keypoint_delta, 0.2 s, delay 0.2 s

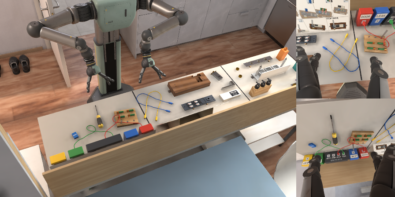R -230 1358 1193, 33 78 -53, 90 -9 43, 126, tips 0 -76 145, 23 101 131, 0 74 146, -23 101 130. L 117 1351 1279, 21 75 -63, -96 4 -28, 126, tips 0 76 145, 23 -101 130, 0 -74 147, -23 -103 129. Base. Camera 1558, 6 77 63, 100 -7 0

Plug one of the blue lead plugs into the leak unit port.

R501500499500501500501501500t500500500i500503498m500500500r500501499 L501501499500500500500500500t500500500i500498498m500500500r500500500 B474553477
